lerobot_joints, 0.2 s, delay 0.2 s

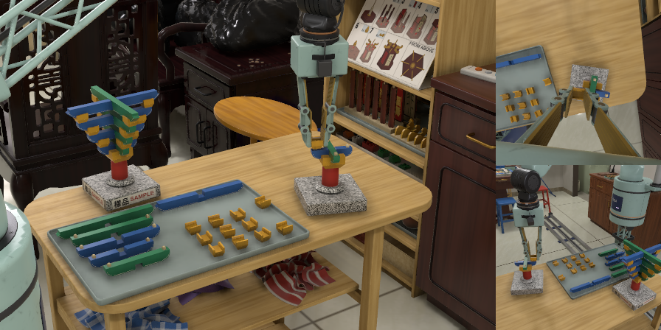R joints -23 64 67 0 49 -46, 939 390 183, 0 0 -100, 93 -36 0, 27. Torso joints 227. Base. Camera -79 -1015 923, 46 78 -43, 86 -51 -1
{"j1.pos": -23.2, "j2.pos": 64.4, "j3.pos": 66.7, "j4.pos": 0.1, "j5.pos": 49.0, "j6.pos": -45.6, "grip.pos": 16, "t1.pos": 227.5, "forward.pos": 0.0, "left.pos": 0.0, "turn_left.pos": 0.0}

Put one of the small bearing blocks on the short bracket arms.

{"j1.pos": -23.2, "j2.pos": 64.5, "j3.pos": 67.0, "j4.pos": 0.0, "j5.pos": 48.3, "j6.pos": -45.6, "grip.pos": 0, "t1.pos": 227.5, "forward.pos": 0.0, "left.pos": 0.0, "turn_left.pos": 0.0}
